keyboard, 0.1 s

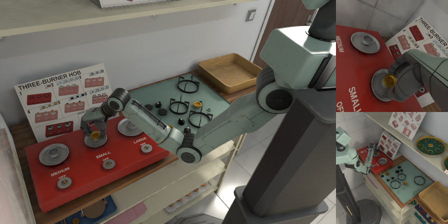R -258 793 734, 0 100 0, -93 0 37, 44, tips 19 24 149, 31 88 150, 8 87 150, -13 52 68. Base. Camera 909, 6 65 76, 100 -9 0

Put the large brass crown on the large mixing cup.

> d2 r9 w1 z18 thumb 0 -4 0 index 0 4 0 middle 0 3 0 ring 0 0 2
